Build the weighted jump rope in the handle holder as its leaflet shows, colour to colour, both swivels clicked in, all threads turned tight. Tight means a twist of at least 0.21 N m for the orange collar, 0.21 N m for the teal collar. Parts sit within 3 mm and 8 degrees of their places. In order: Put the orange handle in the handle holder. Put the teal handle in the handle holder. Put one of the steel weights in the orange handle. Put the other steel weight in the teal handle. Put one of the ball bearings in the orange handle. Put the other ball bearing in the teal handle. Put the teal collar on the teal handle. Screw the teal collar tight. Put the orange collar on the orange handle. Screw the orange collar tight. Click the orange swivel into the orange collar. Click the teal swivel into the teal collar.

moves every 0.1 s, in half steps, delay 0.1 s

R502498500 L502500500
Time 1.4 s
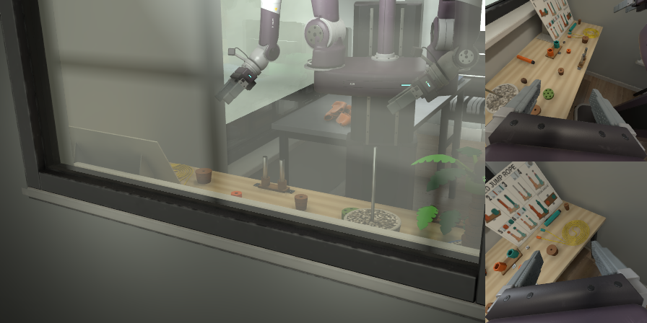C519 R471629768429563468470514594094e524525776 L593614670422561511524513596094e641512682

R507498493500498500500
R514496481500496498500
R526494460500490498500
R542490435500482496500
R556488415498476496500
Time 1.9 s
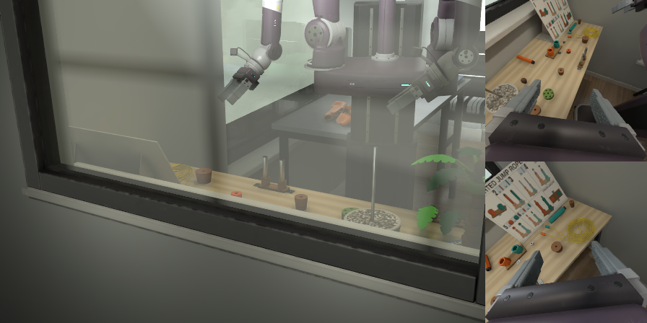C519 R476628759433565463463514592094e526522773 L593614670422561511524513596094e641512682

R565488401498470496500
R570488394500462496500e497480468 Le500500502
R570488392500456496500e491480467
R572488392500450500500e483484466 Le500500500
R572488396502446502500e483488460 Le500500504
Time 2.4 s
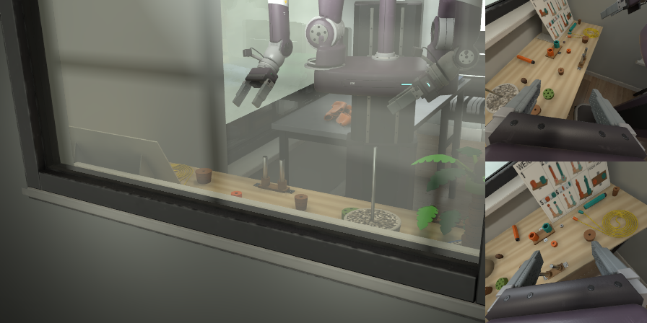C519 R495625731452568444433514573094e526517762 L593614670422561511524513596094e641512682

R571490398502442504500
R569490402501438506500
R568490408499436508500
R566490414499436508500
R564490415499438508500e493496439 Le500500502
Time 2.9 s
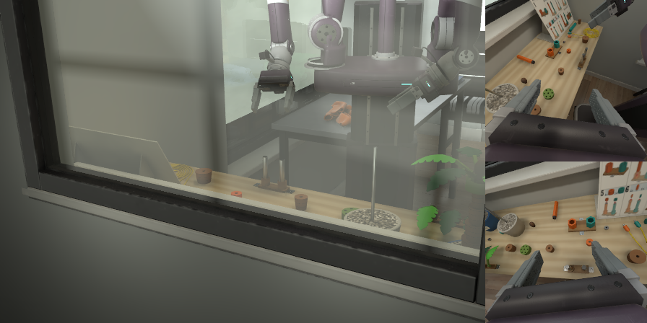C519 R513623704486568428404507525094e526515747 L593614670422561511524513596094e641512682

R561492419497444510500e492498437 Le500500504
R557494429497454510500e505500444
R548494438497466506500e514500451
R536494453498478504500
R523496472
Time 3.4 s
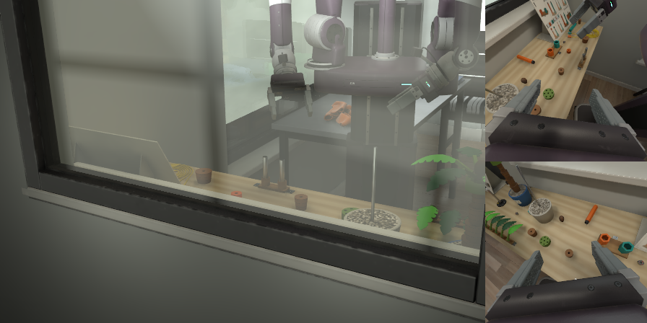C519 R527621685509568427401500488094e528514732 L593614669422561511524513596094e641512683

R511498487
hold
R500498500
hold
hold
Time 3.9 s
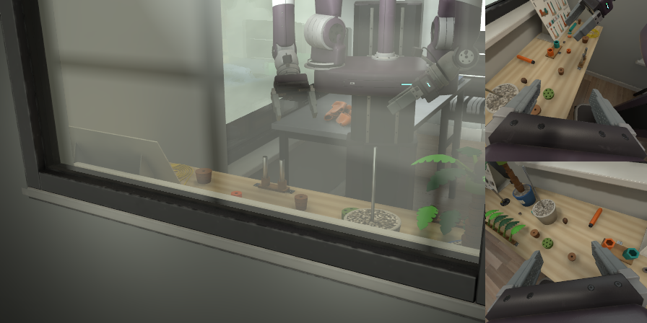C519 R528621683510567426401500487094e529514731 L593614670422561511524513596094e641512683

R502494502 L502492502
R502480502e498482500 L502480502e499480492
R502464502e496464498 L502464502e499464490
R502452500e496454498 L500454500e499454494
R502446502e502448502 L500448502e500450502
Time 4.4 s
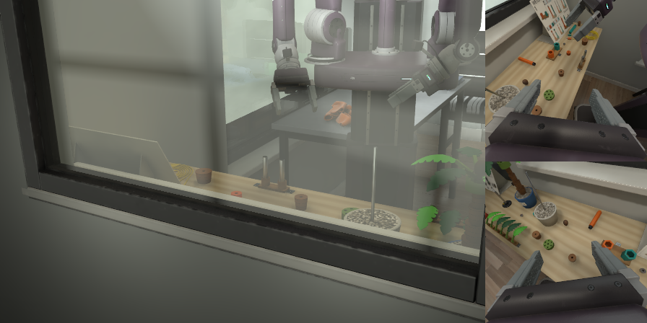C519 R528614683510567426401500487094e529507731 L593607669422561511524513596094e641505682

R502446502e506448505 L502446502e502448504
R502452502e502454502 L502450502e502452502
R500462502e494462497 L502462502e499462494
R500476502e492478495 L500478502e499476492
L500492500
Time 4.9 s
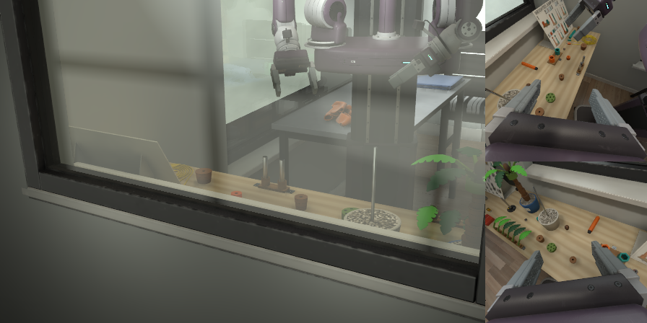C519 R528603683510567426401500487094e529496731 L593596670422561511524513596094e641494681

hold
hold
hold
hold
B500498500
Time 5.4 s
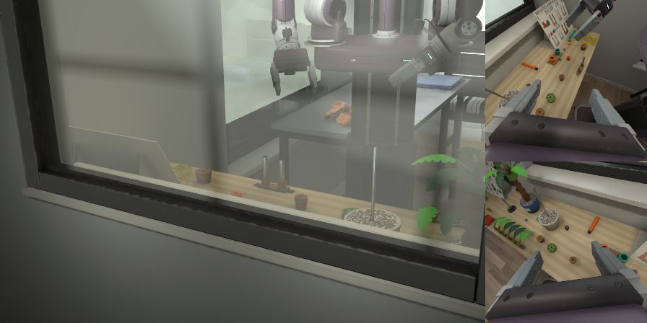C519 R528603683510567426401500487094e529496731 L593596669422561511524513596094e641494682

L502498502 B500492499
B500482497
B500472495
B500463494
B500454493
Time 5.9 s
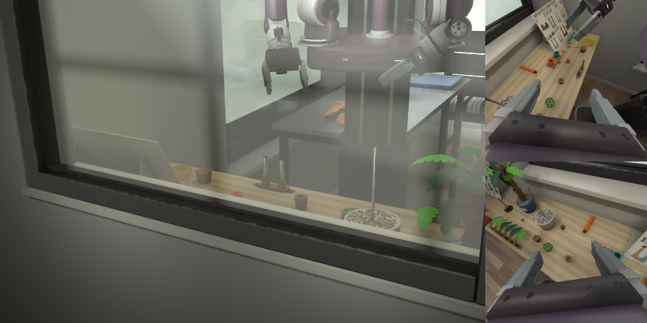C519 R516603686509567426401500488094e517496735 L581596672422561513526513596094e628494684

B500447492
B500443491
B500439490
B500436490
B500436490
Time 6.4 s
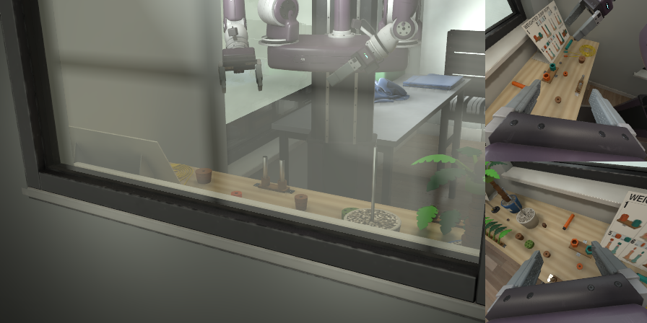C519 R482603697506567426400500492094e485496745 L546596680422561515529513595094e595494690

B500437490
B500440491
B500444492
B500450492
B500457493
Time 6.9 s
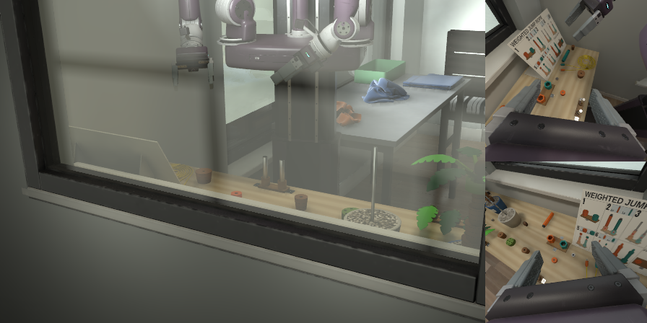C519 R448603709504567426400501495094e454496756 L511596690423561518532513594094e561494698

B500466494
B500475496
B500485498
hold
hold
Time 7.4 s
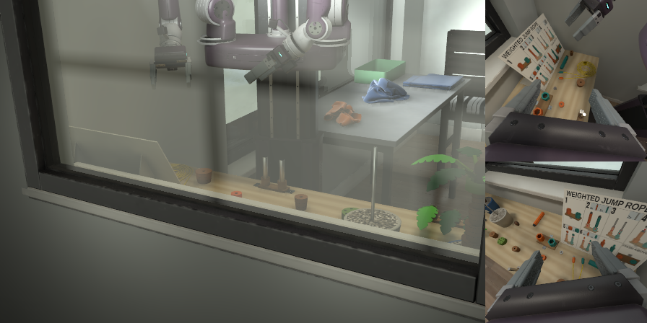C519 R436603713503567426400501497094e443496761 L499596693423561519534513593094e549494701

hold
hold
hold
hold
hold
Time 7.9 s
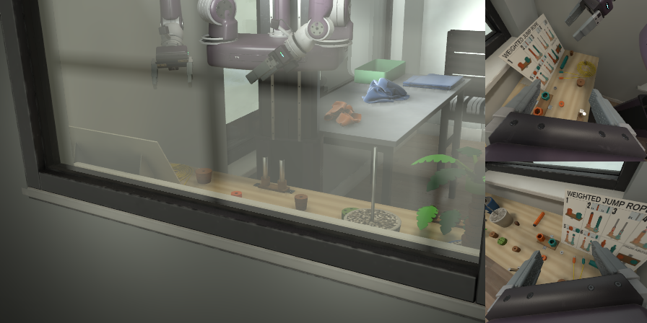C519 R436603713503567426400500497094e442496761 L500596693423561519534513593094e549494701

hold
R504498500
hold
L502500498500498500462
L499504486500492498500
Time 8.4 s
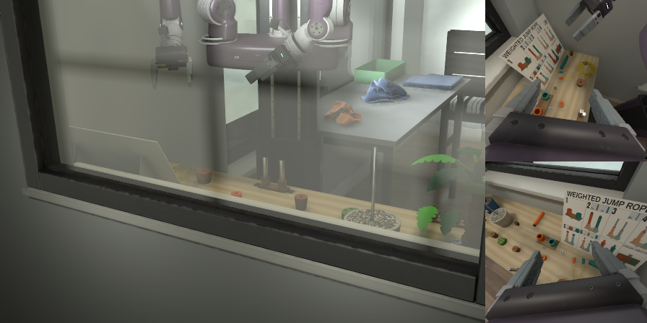C519 R437603713503567426400500497094e442496760 L500596693423561518533513593073e549494701

L497514470502484498500
L497530446504472496500
L497544423505462494500
L496560409505454490500
L497576401507448489500
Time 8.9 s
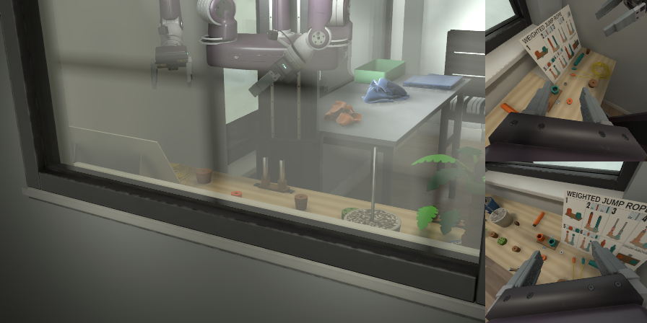C519 R437603713503567426400500497094e442496761 L499606676424565499506508600056e547502693

L499584403507448489500
L500588406507448491500
L500590410505448490500
L502590412503448490500
L502592416503448492500
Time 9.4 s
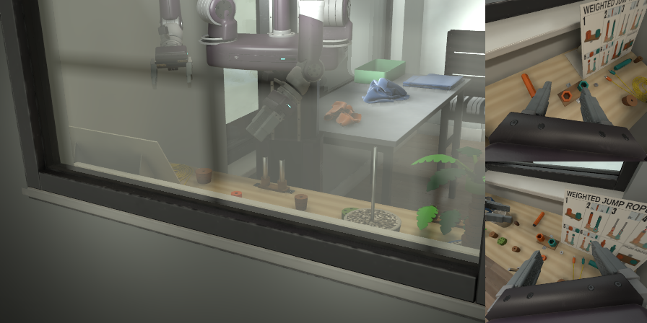C519 R436603713503567426400500497094e442496761 L498632650437572471460502592056e539522682

L503592418500448496500
L503590420498450500500
L503586426498452502500
L501572440498460502500
Re498500500 L502556452496468502500e483574509
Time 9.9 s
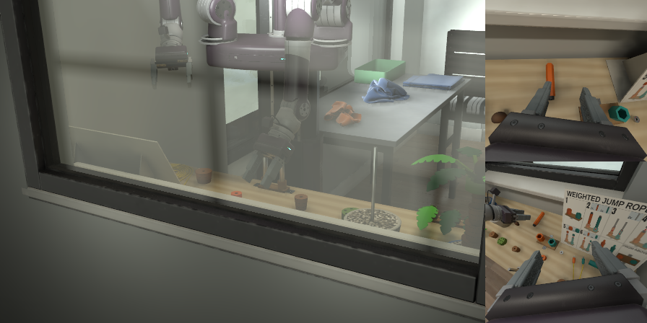C519 R436603713503567426400500497094e442496761 L498656629455573449425500567056e532547678

L501548462496474504500
L501544468498480504500
L501538470498488502500
L502536474496492500500
Re498500498 L502530480e519566540
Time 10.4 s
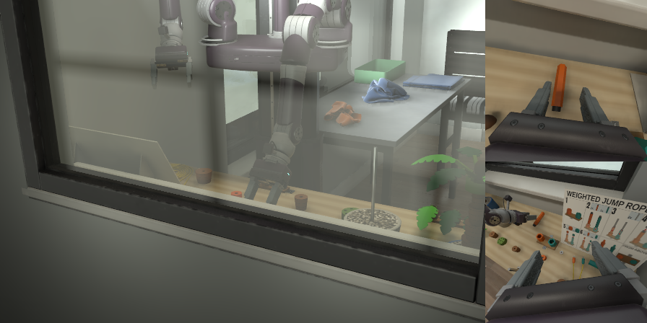C519 R436603713503567426400500497094e442496761 L498669620461571441416500555056e532565682

L501522486
L501510492
hold
hold
hold
hold
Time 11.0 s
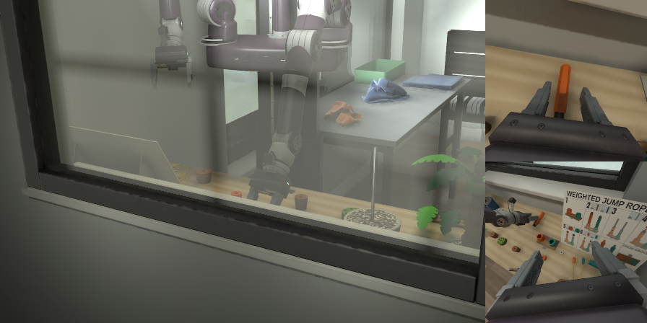C519 R436603713503567426400500497094e442496760 L498673618462571440416500554056e534572685

hold
L502496502
hold
hold
L500506496
L497516490500498500500
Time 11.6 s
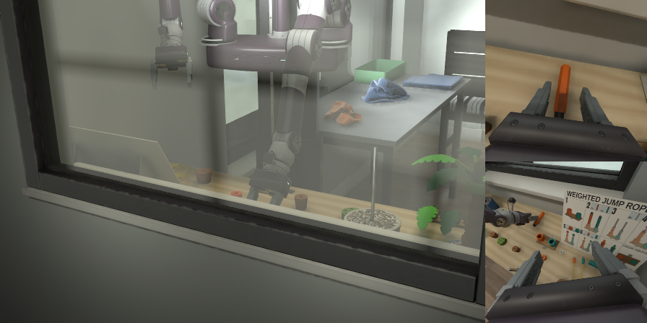C519 R436603713503567426400500497094e442496760 L498673617462571440416500554056e534572685

L493530483
L492540479502498502500
L495542486
L499538494
L500526498
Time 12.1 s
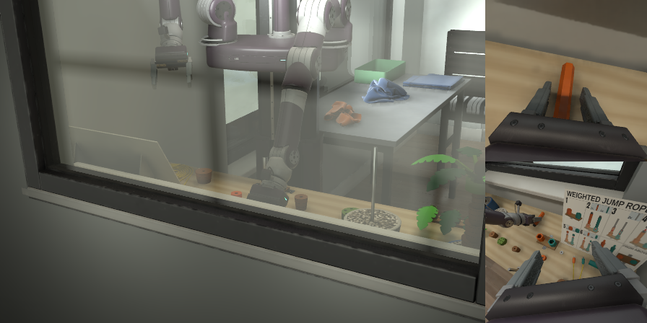C519 R436603713503567426400500497094e442496760 L497684613463571441415499553056e534586685

L502514500
hold
L500500502498500500460
L500498502
hold
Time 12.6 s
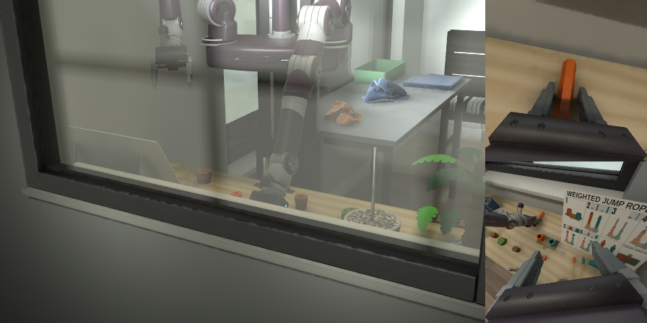C519 R436603713503567426400500497094e442496760 L496686613463571440415500553029e534589686

hold
L502496502e501504506
L502490502e503498506
Re504500502 L502482502500502498500e502486502
L499468506501508492500
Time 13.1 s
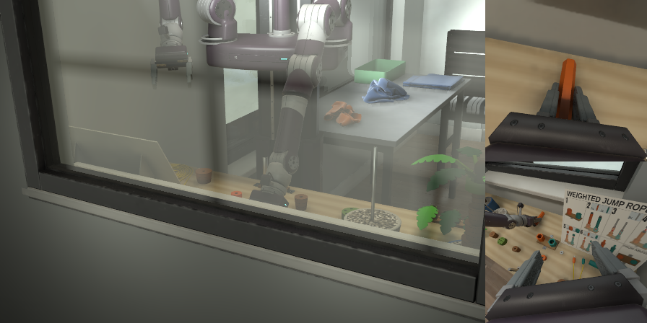C519 R436603713503567426400500497094e442496760 L496684613463571440415500553029e535588687

L499458512501516486500
L496452520500528476500
L494450528499538466500
Re502500500 L491452533500544458500e482428498
L490458539498548456500
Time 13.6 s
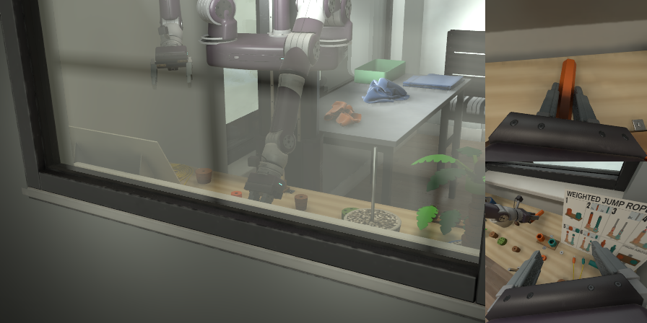C519 R437603713503567426400500497094e443496761 L495672618467580450437520575029e531570686

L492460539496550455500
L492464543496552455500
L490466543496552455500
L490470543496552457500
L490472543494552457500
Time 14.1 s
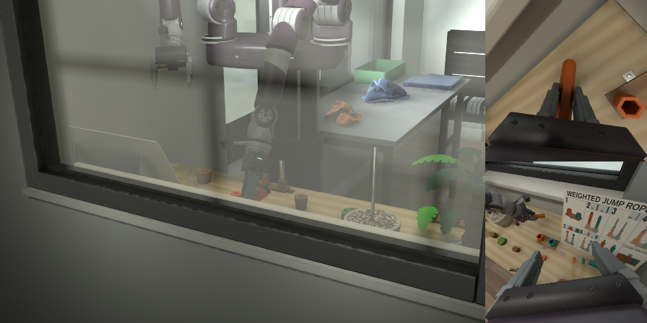C519 R436603713503567426400500497094e443496761 L492663629481589460491540591029e523554687

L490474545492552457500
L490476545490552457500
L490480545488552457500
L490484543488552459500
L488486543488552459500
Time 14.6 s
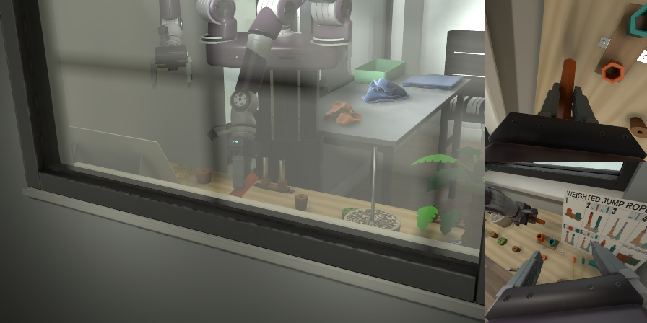C519 R436603713503567426400500497094e443496761 L489657640497590456551539576025e514546694

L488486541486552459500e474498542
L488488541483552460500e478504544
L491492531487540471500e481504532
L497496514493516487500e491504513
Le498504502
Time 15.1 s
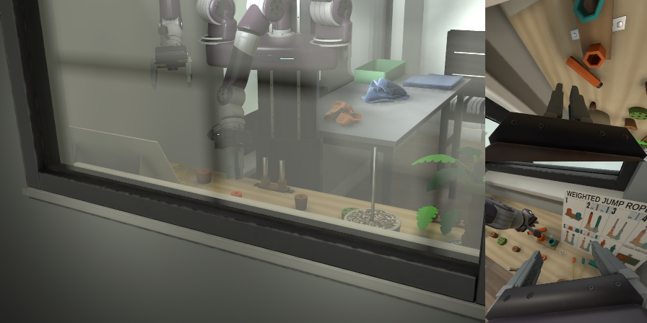C519 R436603713503567426400500497094e443496761 L485655648504584446585526546016e509546703

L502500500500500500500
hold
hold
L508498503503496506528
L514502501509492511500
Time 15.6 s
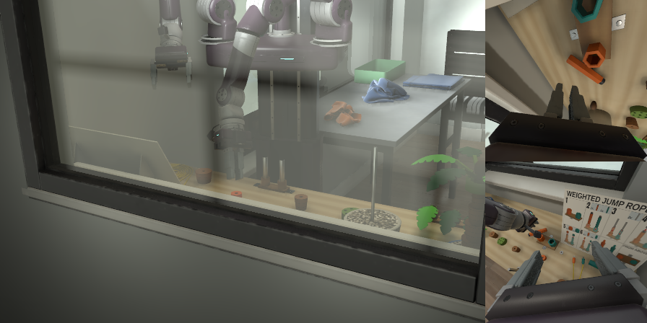C519 R436603713503567426400500497094e443496761 L486655648503585447584526547016e510546703

L522506500514484519500
L528510499520476528500
L534516499527472537500
L536518497530468541500
L536520499530466543500
